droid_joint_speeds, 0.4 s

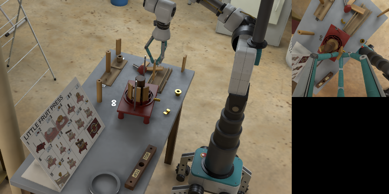R joints 112 17 -87 98 -75 95 76, 428 70 279, 7 0 -100, -99 -10 -7, 5, tips 0 -13 199, 5 5 198, -5 6 197. Torso joints 335. Base. Camera 118 1560 1378, 17 -73 -66, -96 -28 7

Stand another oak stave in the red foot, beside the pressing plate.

[-0.10, -0.08, -0.07, -0.01, -0.10, -0.10, 0.07, 1.00, 0.000, 0.000, 0.000, 0.000, 0.000, 0.000, 0.000, 0.000, 0.000, 0.000, 0.000, 0.000, 0.000]
